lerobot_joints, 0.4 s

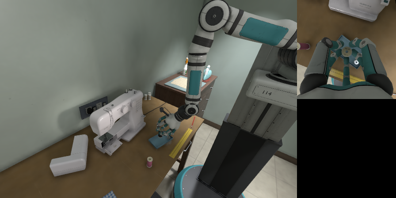R joints 67 69 119 0 -42 144, 243 -433 100, 22 -52 -83, -80 39 -45, 36, tips 0 -25 147, 23 -8 146, 12 16 148, -20 27 146, -18 -6 148. Torso joints 908. Camera 805 -138 676, -70 -51 -50, -62 78 7
{"j1.pos": 66.9, "j2.pos": 69.2, "j3.pos": 118.6, "j4.pos": 0.3, "j5.pos": -42.1, "j6.pos": 143.8, "grip.pos": 23, "thumb_x.pos": 0.0, "thumb_y.pos": -24.8, "thumb_z.pos": 146.7, "index_x.pos": 23.3, "index_y.pos": -7.5, "index_z.pos": 146.4, "middle_x.pos": 11.7, "middle_y.pos": 16.3, "middle_z.pos": 148.5, "ring_x.pos": -19.6, "ring_y.pos": 26.6, "ring_z.pos": 146.5, "little_x.pos": -17.9, "little_y.pos": -6.0, "little_z.pos": 148.1, "t1.pos": 907.7}

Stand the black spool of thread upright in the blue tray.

{"j1.pos": 67.3, "j2.pos": 72.8, "j3.pos": 115.3, "j4.pos": 0.0, "j5.pos": -42.5, "j6.pos": 143.8, "grip.pos": 13, "thumb_x.pos": 0.0, "thumb_y.pos": -24.7, "thumb_z.pos": 146.7, "index_x.pos": 23.2, "index_y.pos": -7.6, "index_z.pos": 146.5, "middle_x.pos": 4.4, "middle_y.pos": 9.7, "middle_z.pos": 144.4, "ring_x.pos": -19.4, "ring_y.pos": 26.6, "ring_z.pos": 146.5, "little_x.pos": -9.6, "little_y.pos": -0.5, "little_z.pos": 143.9, "t1.pos": 907.7}
